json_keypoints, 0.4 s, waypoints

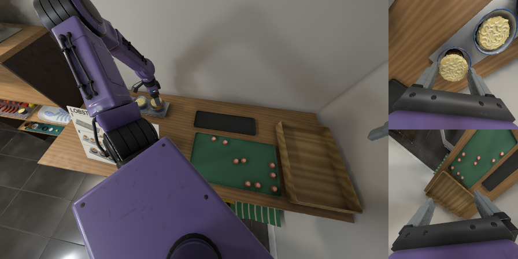R 467 -160 1278, 0 0 -100, 0 100 0, 94. L 283 620 920, 0 -1 -100, 20 98 -1, 71. Base. Head 49 60. Camera 94 51 1517, 33 37 -87, 75 -66 0
{"right": {"points": [467.2, -159.8, 1398.0, 467.4, -216.7, 1277.9, 467.2, -102.7, 1278.0]}, "left": {"points": [283.4, 621.1, 1040.2, 292.3, 664.7, 919.9, 273.7, 575.9, 920.5]}, "base": [0.0, 0.0, 0.000], "head": [0.849, 1.050]}

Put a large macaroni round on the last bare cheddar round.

{"right": {"points": [467.3, -160.5, 1397.7, 467.5, -217.4, 1277.7, 467.3, -103.4, 1277.8]}, "left": {"points": [282.8, 622.6, 1039.3, 291.1, 663.6, 919.2, 273.9, 581.0, 919.4]}, "head": [0.846, 1.049]}
